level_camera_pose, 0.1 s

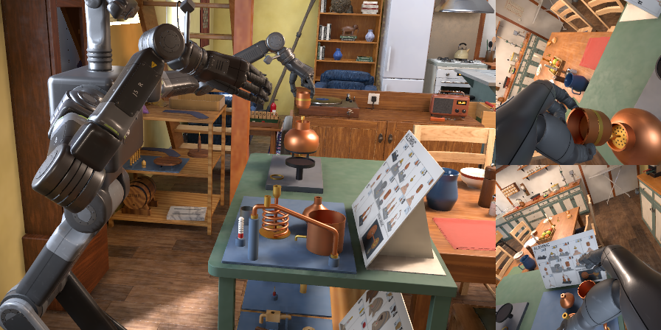R -8 163 1127, 27 52 81, 95 1 -32, 96, tips 15 -12 123, 21 106 124, 4 106 125, -13 107 122, -28 104 102. L 221 310 1919, 18 95 26, -87 3 50, 33, tips 15 -13 125, 15 -78 125, 7 -45 63, -10 -43 56, -22 -42 50. Base. Camera 609, 1 30 96, 100 -3 0
R498541532527552581595501468096t500500500i500500500m500500500r500500500l500500500 L555577730518595526413503550033t500500500i500500500m500500500r500500500l500500500 B500500500

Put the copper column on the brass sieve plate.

L556585734517595527411503546018t501481498i502518497m500500501r500501500l501501501
